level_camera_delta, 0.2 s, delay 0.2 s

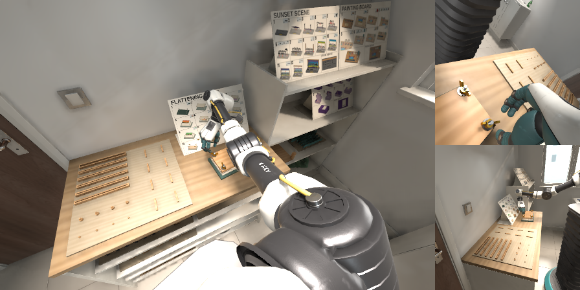R -27 600 553, 0 100 0, -64 0 -77, 29, tips 15 25 125, 24 68 125, 7 69 125, -10 40 66, -22 39 59. Base. Head -40 46. Camera 707, 0 73 69, 100 0 0

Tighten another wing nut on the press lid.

R501501499500499499499t500500500m500500500r500500500l500500500 B500500500
